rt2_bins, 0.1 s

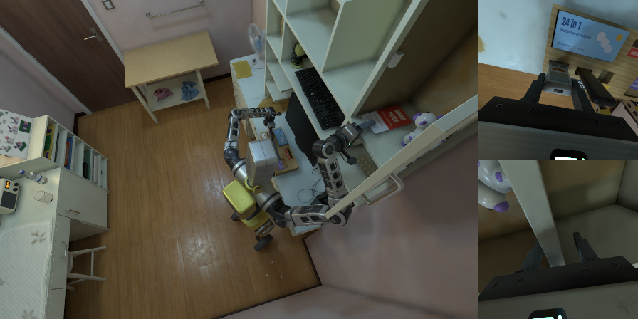R 432 -211 882, 98 -18 -12, -11 3 -99, 58. L 502 388 144, -1 0 -100, -37 -93 0, 50. Base. Camera -207 -332 1632, 22 39 -89, 79 -61 -8

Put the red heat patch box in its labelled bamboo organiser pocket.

0 120 130 128 128 128 128 121 128 128 128 128 128 128 159 128 128 128
